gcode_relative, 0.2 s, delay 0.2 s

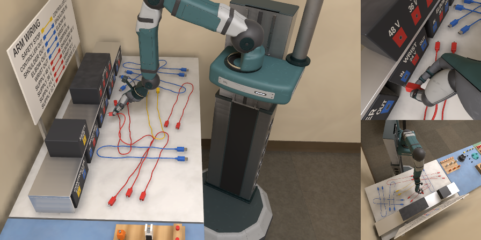R 256 -480 880, 74 -32 -59, -64 -59 -49, 2, tips 16 34 124, 17 58 125, 7 45 63. Base. Camera 1094 289 1814, -66 -35 -66, -48 88 1

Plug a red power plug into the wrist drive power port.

G91 G1 X-19.4 Y-11.0 Z-11.4 A1.3 B-1.3 C-4.0 S0.0
